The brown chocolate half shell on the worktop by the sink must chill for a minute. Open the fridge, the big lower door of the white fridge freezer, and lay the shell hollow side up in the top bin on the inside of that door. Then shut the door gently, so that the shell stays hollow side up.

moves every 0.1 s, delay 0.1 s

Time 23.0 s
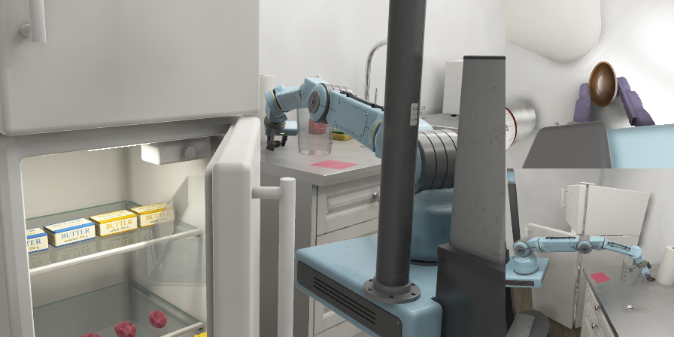C512 R514575713491576565599500514036e550532604

R486498484
R483497479e497467490
R485499478
R486499475
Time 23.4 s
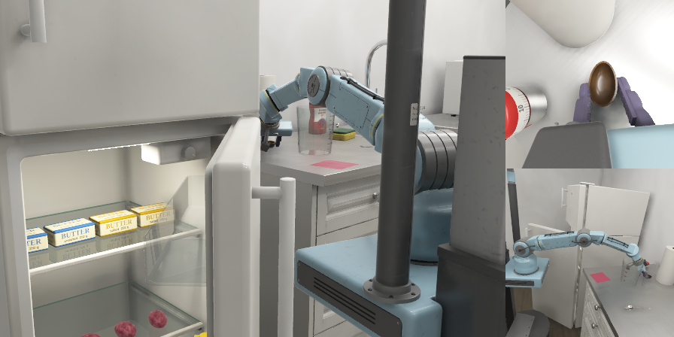C512 R509574706491576565599500513036e549522601

R486499472
R490499474
R492501477
R493502481
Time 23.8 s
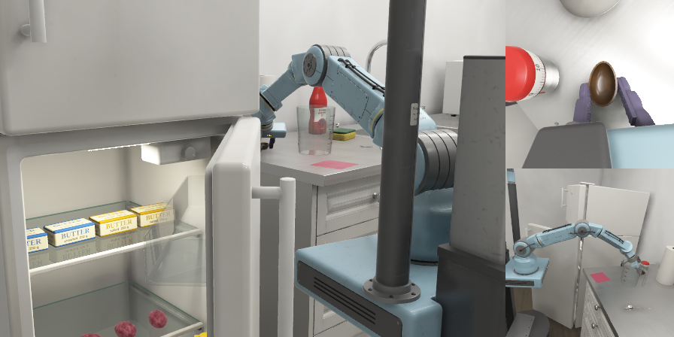C512 R504574695491575565599500513036e546508595

R495503486500500500505
R497502493
hold
hold
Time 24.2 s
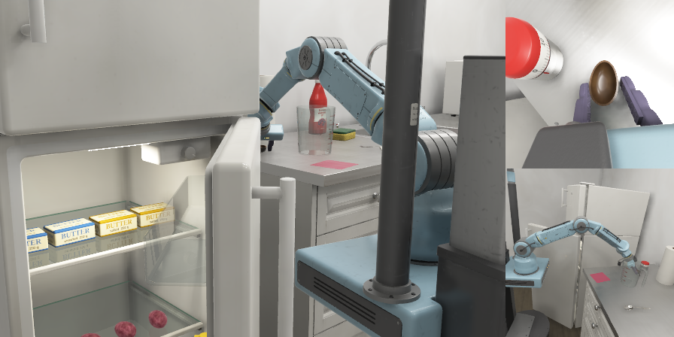C512 R502575690491575565599501513041e543503591

hold
hold
R499500501496500499500
R499500502493500499500
R500500503492500499500
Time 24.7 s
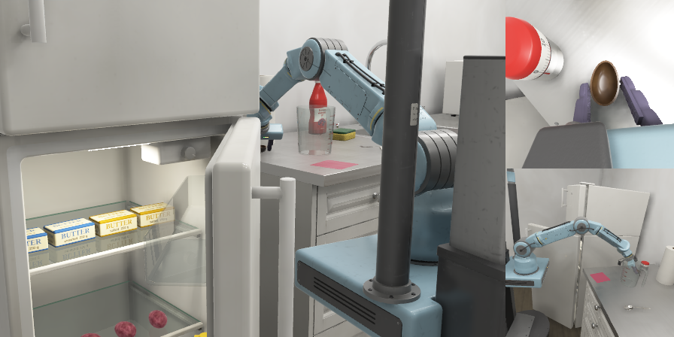C512 R502575690492578562599500513041e543504591

R499500503492499499500
R499500503491499498500
R500501503491500498500
R499500502492500499500
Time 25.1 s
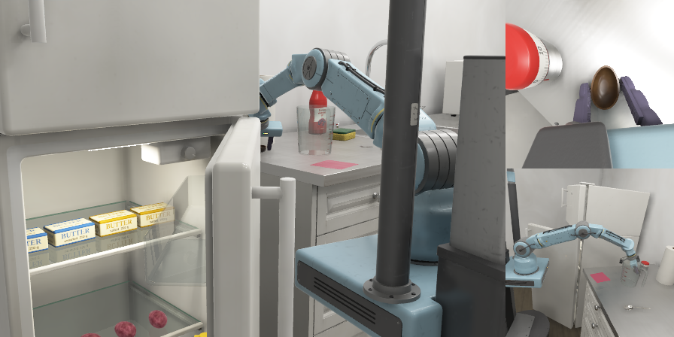C512 R502575691493585551599500513041e545511596

R500500502494499500500
R501500501496499500500
R500500500
hold
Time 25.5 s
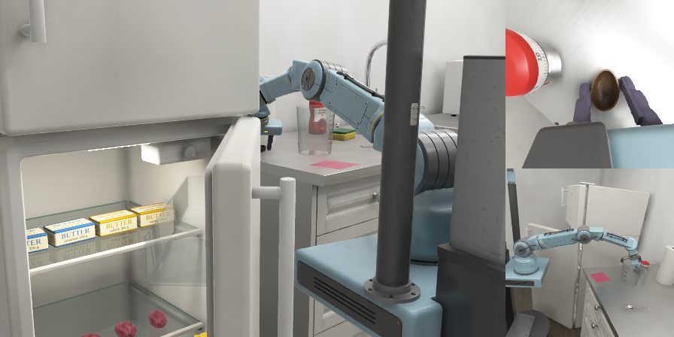C512 R502575692493589544599500514041e545518598

R500500500500501500493
hold
hold
hold
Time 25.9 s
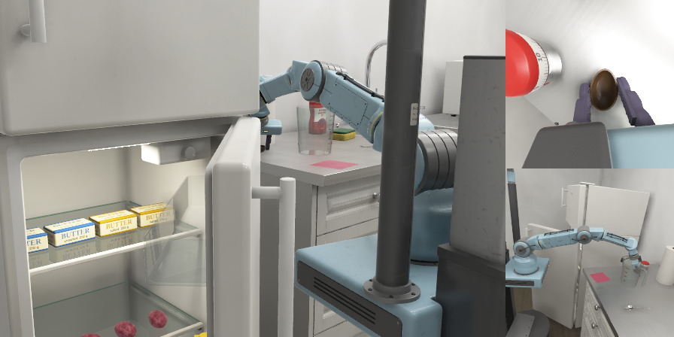C512 R501575692494589544599500513036e545518598

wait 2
R501488497
R502476492
R505467485
R507466479500501499500
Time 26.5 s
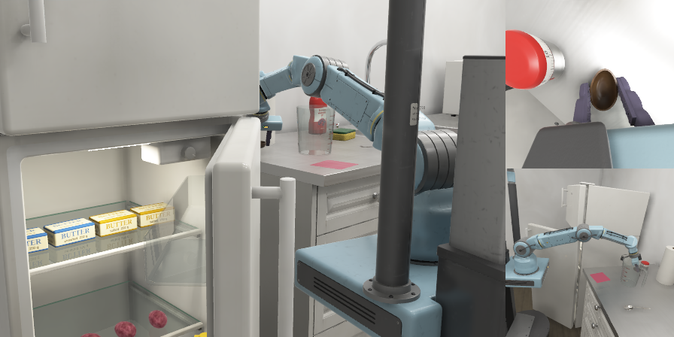C512 R502570690494589545599500513036e545514597

R510468469499504499500
R512471460499505500500
R514473456499506500500
R515474456498506499500
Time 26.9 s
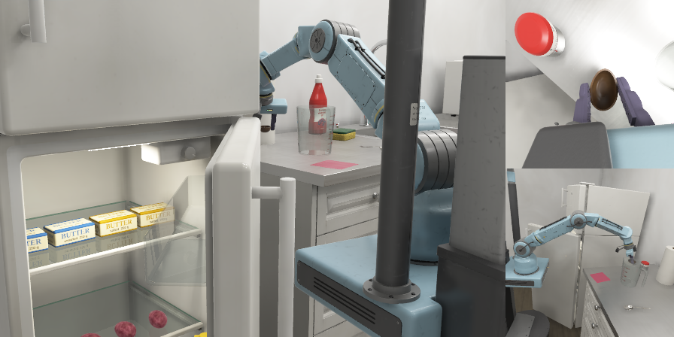C512 R506556677496589544600500508036e550492586

R513476458498506499500
R513477460499506499500
R510481468499504500500
R507487478499503500500e509484483
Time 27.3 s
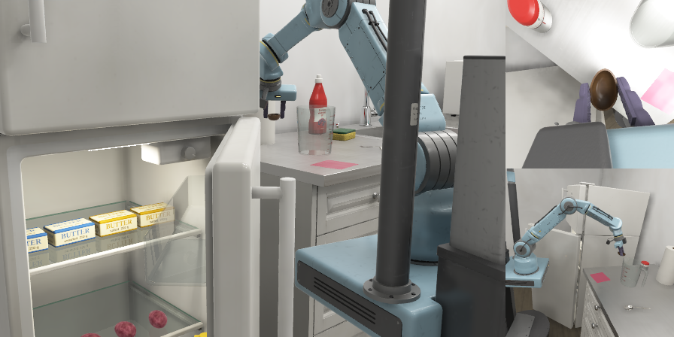C512 R513545659500590543600500499036e553474570

R504495489
hold
hold
hold
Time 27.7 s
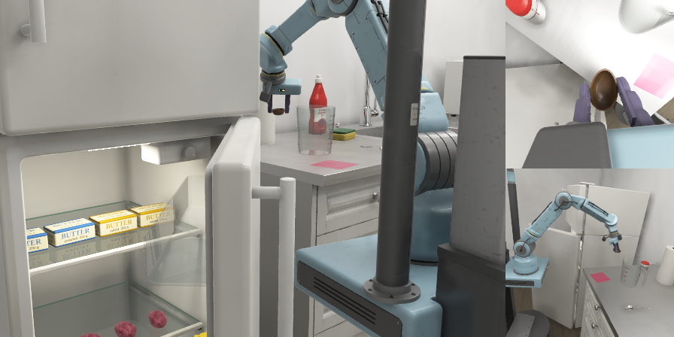C512 R515541653502590543600500496036e556469565

B499500500
B493498503
B483496509
B470494515
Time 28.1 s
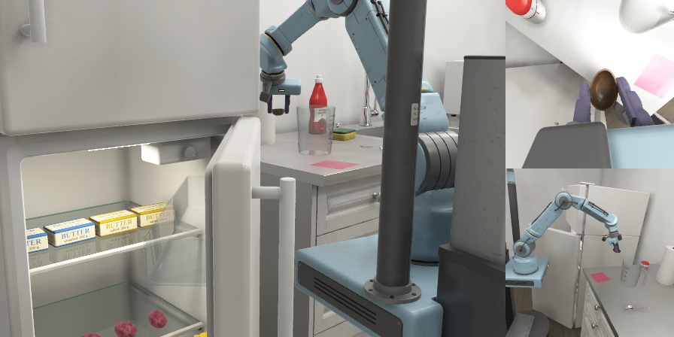C512 R515542652502590543600500497036e556469565

B459491520
B450490524
B444490526
R499499499 B440490528
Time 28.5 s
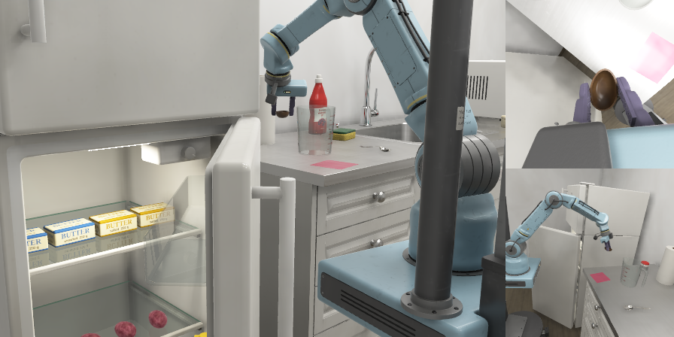C512 R517541635499590543600500502036e564469550

B440492528
B443494527
B448495525
B456497522
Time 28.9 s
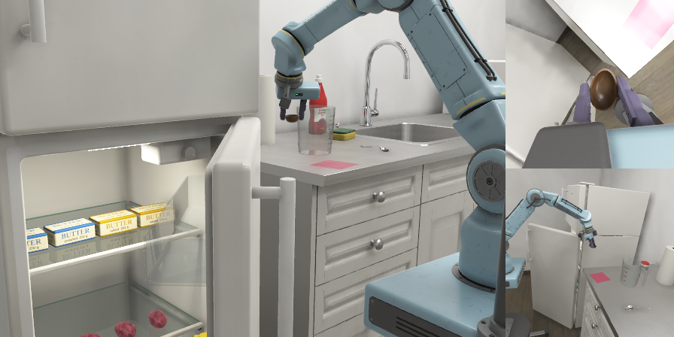C512 R522541607495590542599500511036e575469526

B467498516
B478499510
B491500504
hold
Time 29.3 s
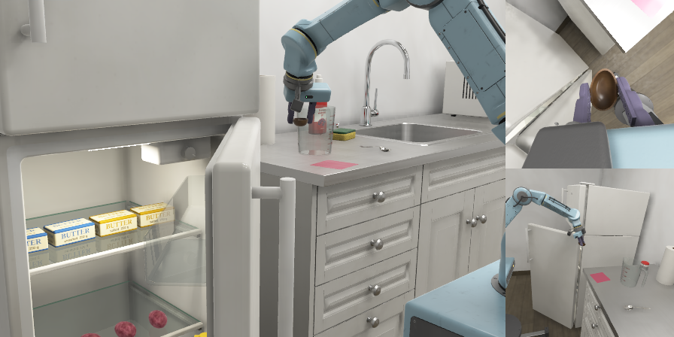C512 R525541589493590542599500516036e582469512

hold
hold
hold
hold
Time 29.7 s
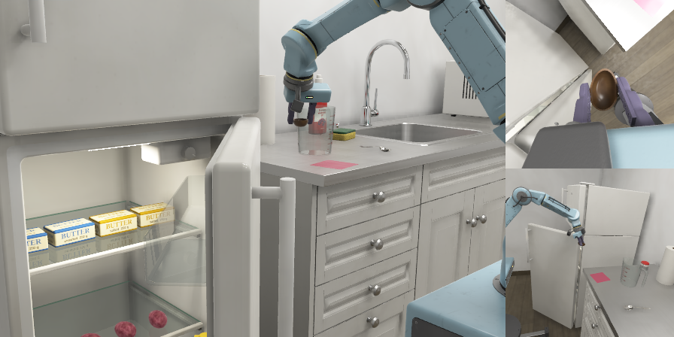C512 R525541589493590542599500516036e582469512

R499495488499501501500
R497490474499502502500
R496485460499503503500
R495483453498504503500
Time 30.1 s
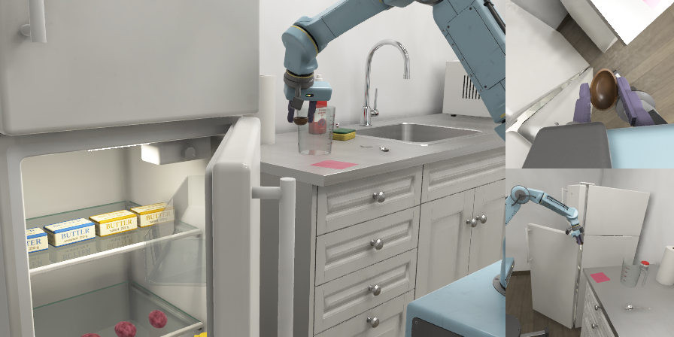C512 R524539584492591541599502515036e583467508

R495480449497505503500
R494481449497505504500
R492483448497506503500
R489485448497507502500
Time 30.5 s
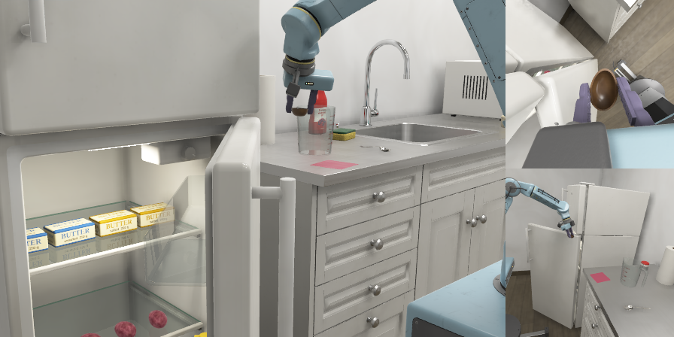C512 R522531562489591539599508507036e588459494

R485487448497508501500
R483489450497509501500
R480492451497511500500
R477494452497512499500
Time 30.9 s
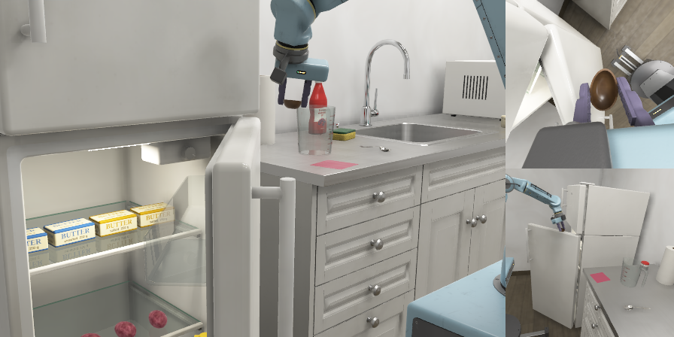C512 R515525540491593537599511495036e589455483

R474496452497512498500
R473497453497513498500
R472499454497514497500
R472499454497514497500
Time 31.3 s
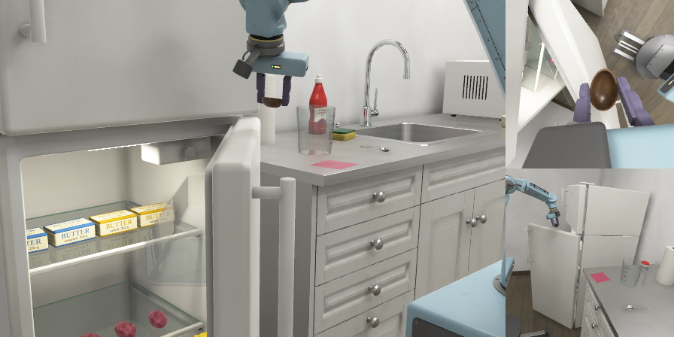C512 R504523519500594534596509475036e581457478

R472499454497513498500
R473498455497513498500
R472499456497514497500
R471501457498515498500
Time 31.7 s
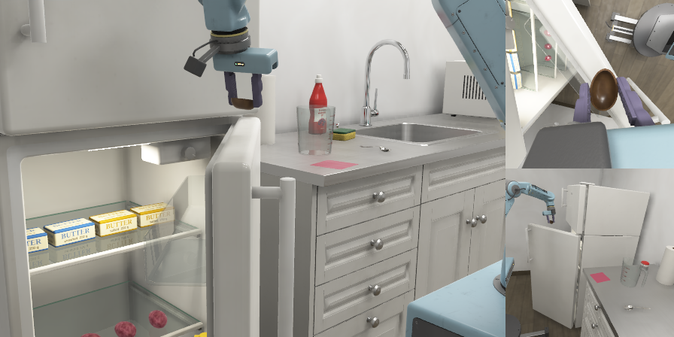C512 R492522498510595529589505455036e567463474

R473505461498517498500
R476509469498518499500e468526493
R479513482498518500500e473524497
R483516490498518500500e477522498
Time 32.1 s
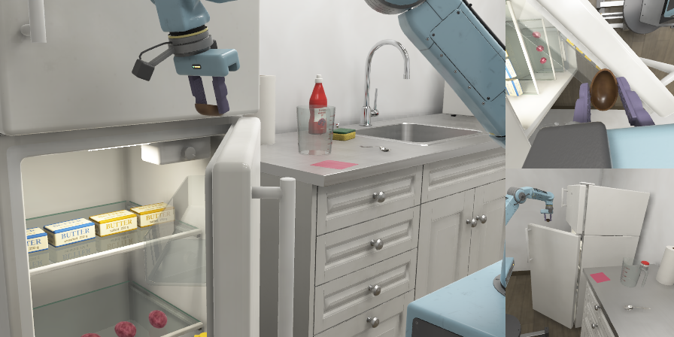C512 R480524481519596522575501434036e552474468

R484518492499519501500
R486519495499519501500
R488521496499518501500
R490523497499518501500
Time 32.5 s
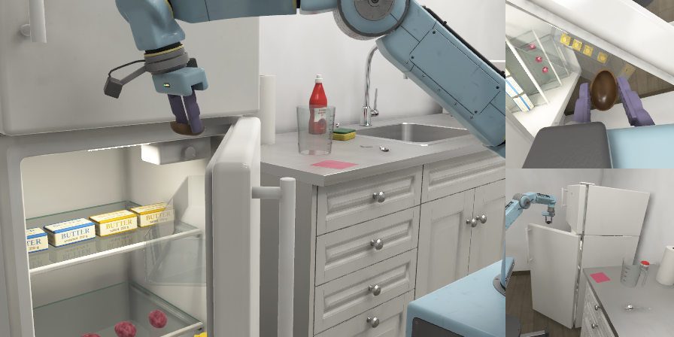C512 R472531477523596515553500415036e543484468

R495528497499518502500
R501534497499519502500
R505536497499518502500
R506536498500517502500
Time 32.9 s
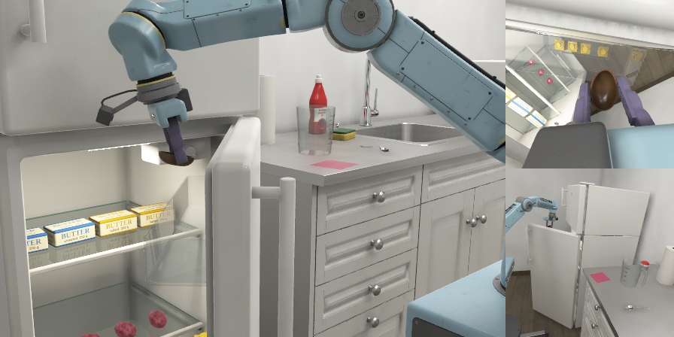C512 R470544476524597507527500404036e540487469

R506530499500514502500
R505522499499510502500
R502510500
R500503500500501500500
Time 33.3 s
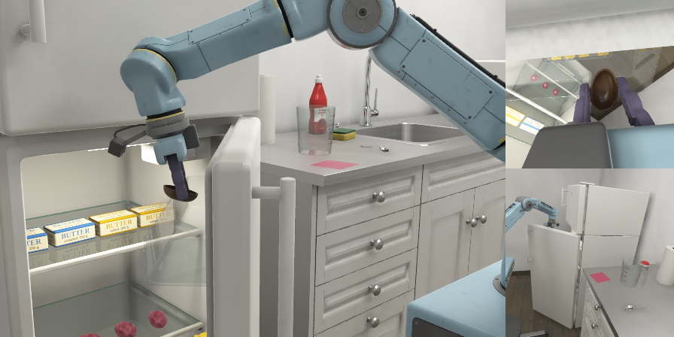C512 R473557475521598502507500400036e541486470

hold
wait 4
R500500501
hold
hold
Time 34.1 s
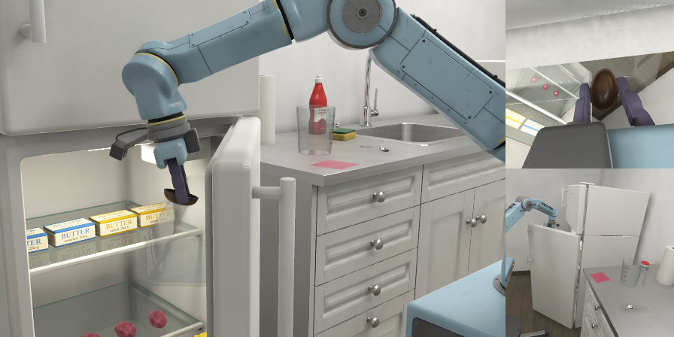C512 R473558475521598501506500400036e540486470

hold
R501510500e499502504
R502520499e497504505
R503526499
R502527499
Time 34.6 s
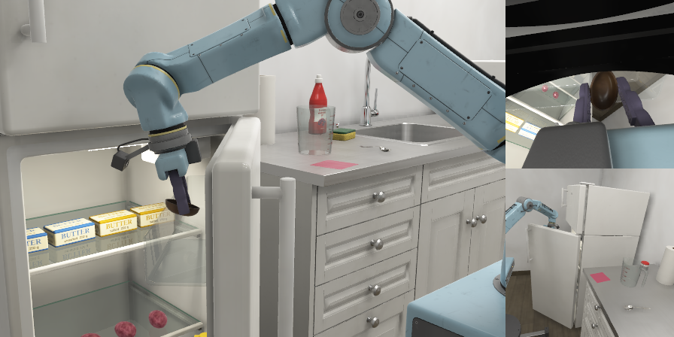C512 R473564475522598502506500400036e540487471

R501526499
R501525499
R501522499
R500518500
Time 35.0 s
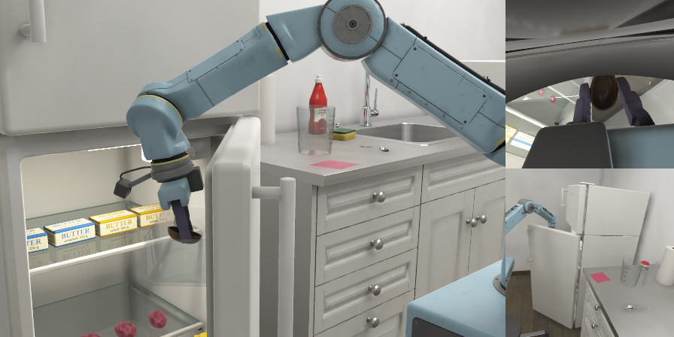C512 R474575475522598502506500400036e537491471

R500510500
R500502500
hold
hold
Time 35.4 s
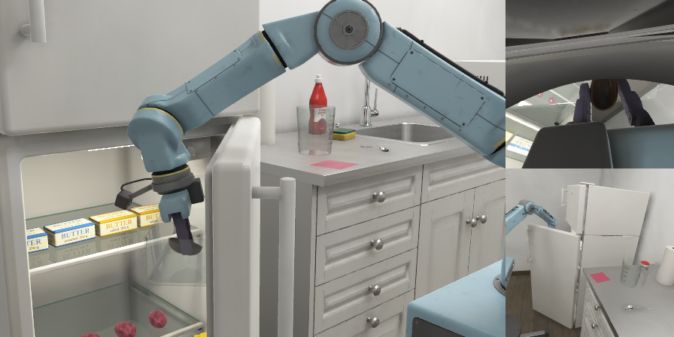C512 R474579475522598502506500400036e536493471

R500500500
R500502500
R500505500
R500506500
R500506500
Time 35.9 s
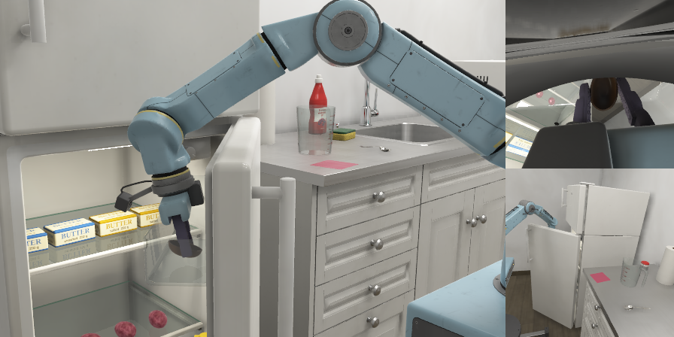C512 R474580475521598502506500400036e536493471

R500506500
R500506500
R500505500
R500505500500500500508
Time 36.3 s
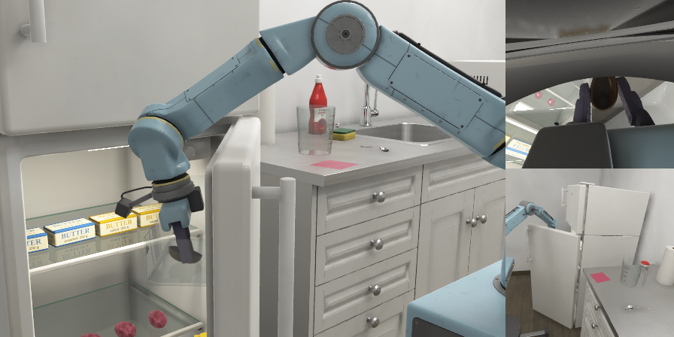C512 R474583475521598502506500400036e535494471

R500500500
hold
hold
R500500500
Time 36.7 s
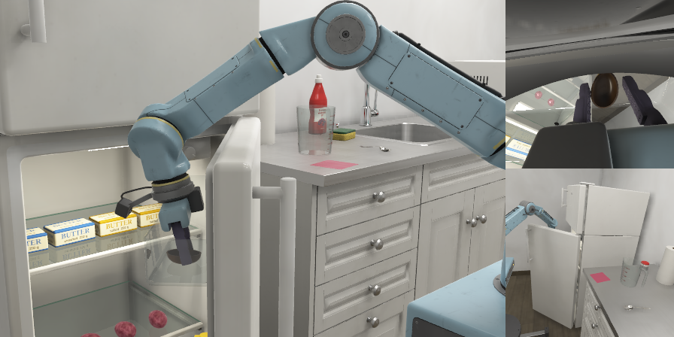C512 R474583475521598501506500400044e535494471

hold
hold
R500488502500500500508
R500474503
R500461502
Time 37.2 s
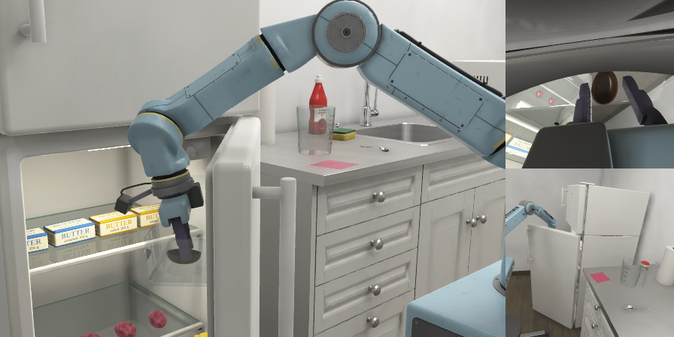C512 R474579475522598502506500400046e535493471

R500453501500499500460
R500451501500494500460
R499451500500490499460
R498459500501486499468
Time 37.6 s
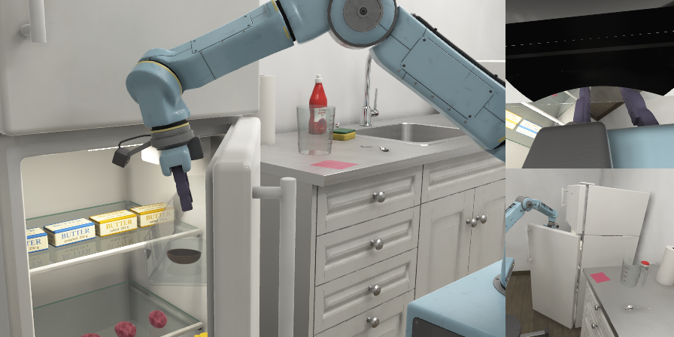C512 R474558476521598503512500401032e541486470

R498465500501483499500
R499467500500482499500
R499468500500482499500
R499468501500482500500
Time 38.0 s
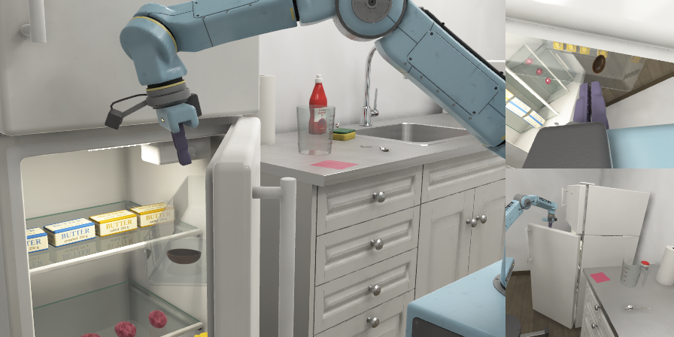C512 R473542476521597508536500407003e543483469

R500470500501482500500
R503475499501481499500
R507482498501482499500
R511488499501482500500
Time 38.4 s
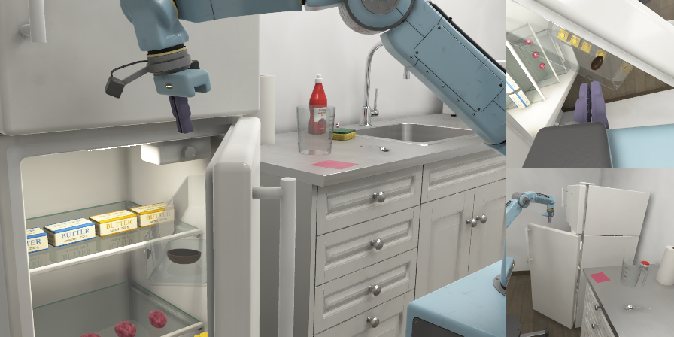C512 R474530475519597515561500421003e545480467

R515492497501482500500
R517497496502483499500e521482502
R518499496502482500500
R519499497502482500500
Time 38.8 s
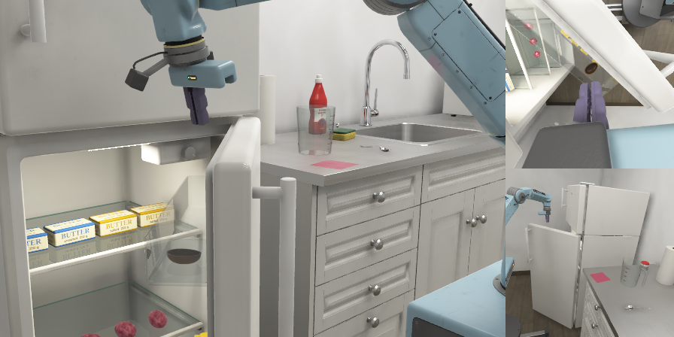C512 R480528474515596522580501440003e553473467

R519498496501482500500
R518499497501482500500
R518499497502483500500
R518498496502483499500
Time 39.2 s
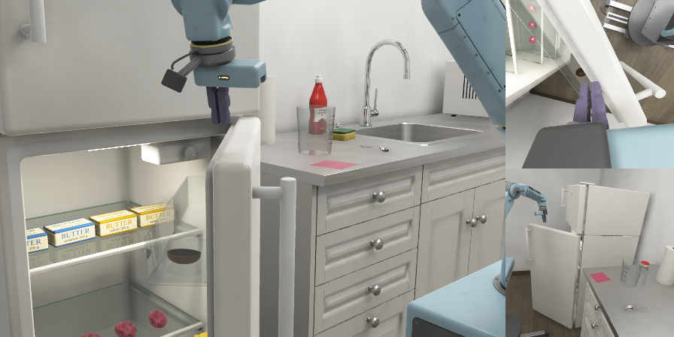C512 R489527473508596527594502465003e564465467

R518498496502483499500
R519499496501482500500
R518499496501482500500
R518499496502482499500
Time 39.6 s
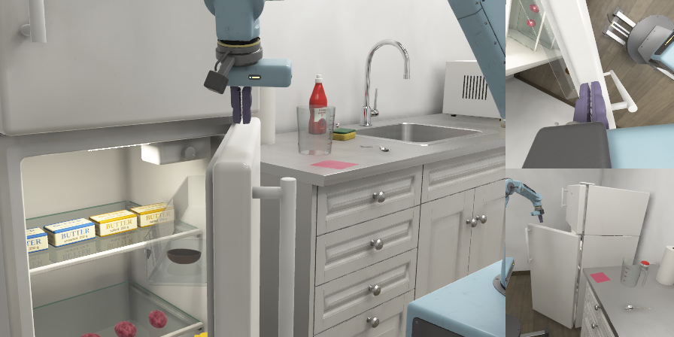C512 R497526471501595530600502491003e574459466

R518499496502482499500
R518499496501483500500
R518499496501483500500
R516501496502482500500
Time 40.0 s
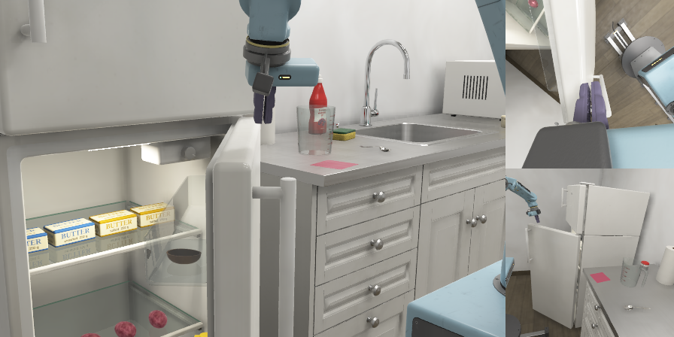C512 R504526469493595532598501518003e584454465

R514505496502482500500
R509514498503483501500
R503522500504483502500
R499528500504483502500
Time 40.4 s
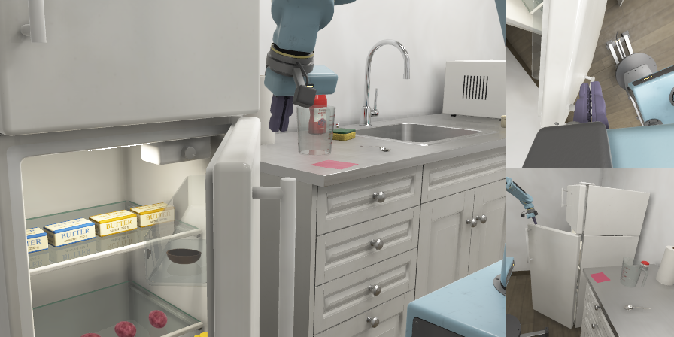C512 R509530468483593533590500544003e592452464

R497529500503484502500
R497523500502488502500
R498517500502491502500
R499509499
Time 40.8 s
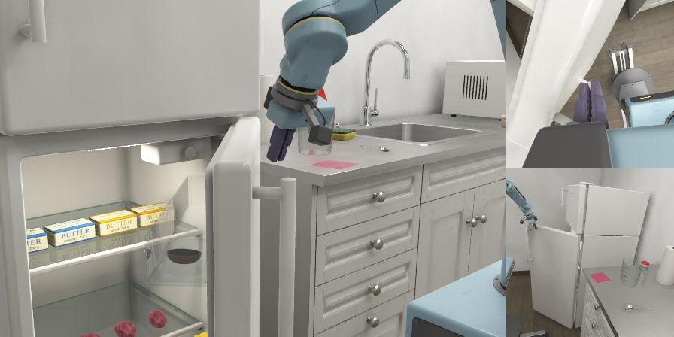C512 R508541468474591532578500563003e591452464

hold
hold
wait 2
R492500500501499501500
R484500500502499501500
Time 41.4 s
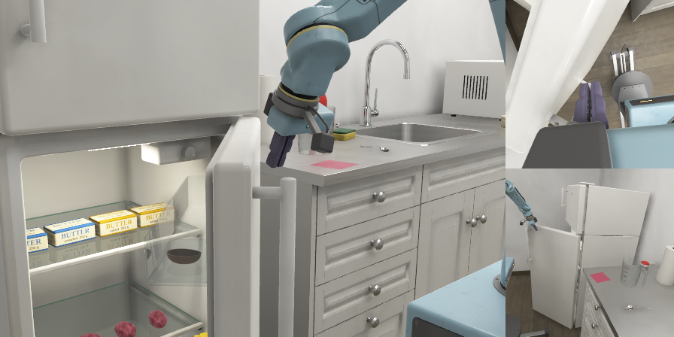C512 R508543468472591532576500564003e590452464

R480500499502499501500
R479500499502499502500
R473500500503498503500
R467500502503498503500
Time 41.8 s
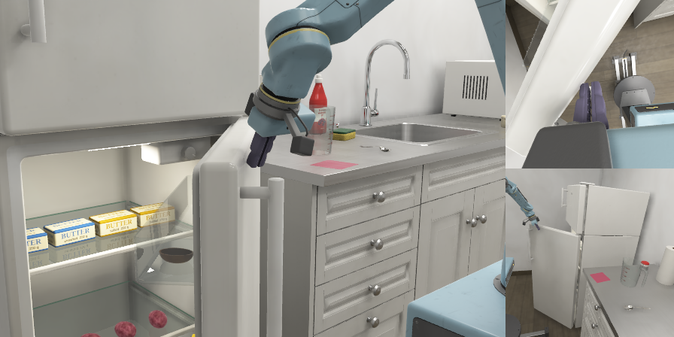C512 R499543468470589535575500566003e584455465

R458500504504498504500
R452501507504498504500
R449501511504497505500
R448501514505497505500
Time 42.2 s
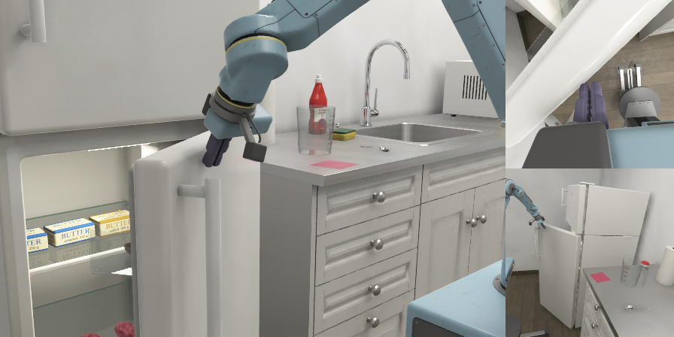C512 R480543470464585539573500568003e572460465

R448500518505497505500
R449501521505497505500
R454501522504498505500
R459500522504498505500
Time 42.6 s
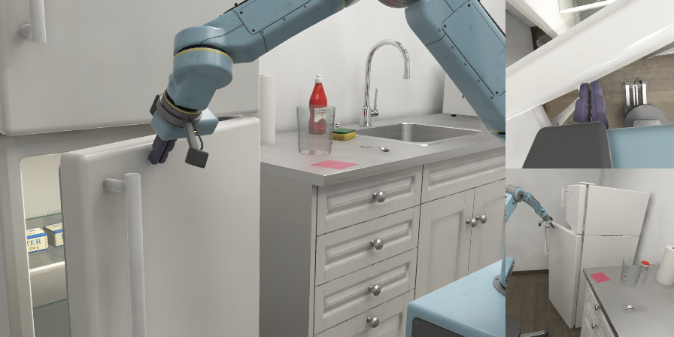C512 R458543479456579544570499571003e557470467

R465500522504498505500
R471500520503498504500
R476500518502498504500
R480500516502499503500
